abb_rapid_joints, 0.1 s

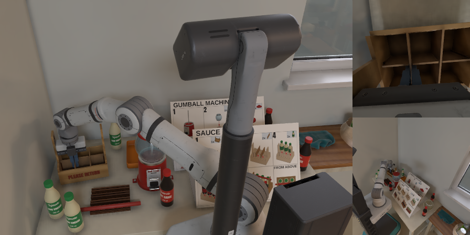R joints -36 63 54 0 62 42, 641 425 62, 0 -1 -100, -10 -100 0, 3. Torso joints 466. Base. Camera -440 413 943, 78 -32 -54, -37 -93 1
MoveAbsJ [-36.3,63.2,54.3,-0.4,62.5,42.1], vmax, fine, tool0;
g_MoveTo 2.7;
Set_torso [466.0];
Set_base [0.0,0.0,0.0];

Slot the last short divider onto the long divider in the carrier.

MoveAbsJ [-36.1,63.2,54.6,0.0,62.0,41.7], vmax, fine, tool0;
g_MoveTo 15.7;
Set_base [-0.2,0.0,0.0];
